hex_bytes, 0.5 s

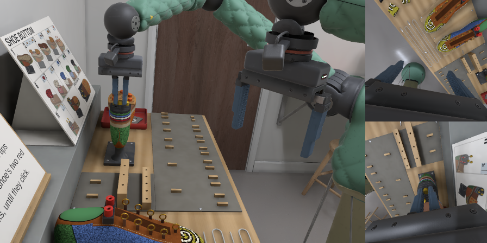R -141 317 848, 0 100 0, -99 0 -11, 13. L 157 206 461, 0 100 0, -74 0 68, 110. Camera 524, 4 40 92, 100 -10 0

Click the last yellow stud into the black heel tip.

8027F28EB80C80F801FFF7FA7FD7FB800800800000
